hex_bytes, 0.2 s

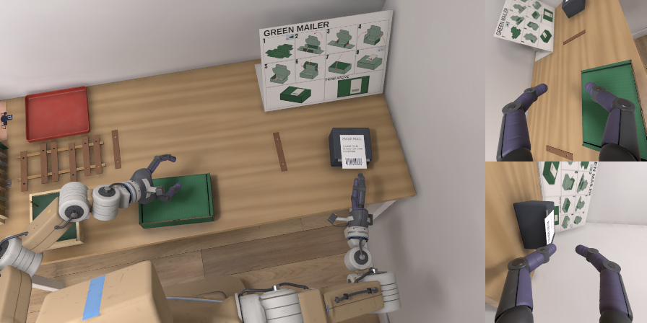R 350 1321 427, 10 0 100, 0 -100 0, 31, tips 0 -24 147, 0 23 147. L -190 1227 418, 60 60 53, 15 56 -82, 61, tips 0 39 146, 0 -38 147. Base. Camera 1438, 0 94 35, 100 0 0

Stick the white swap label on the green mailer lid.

80875A834800800800C21800800800800800800800800800800800800844800800800800800800800800800
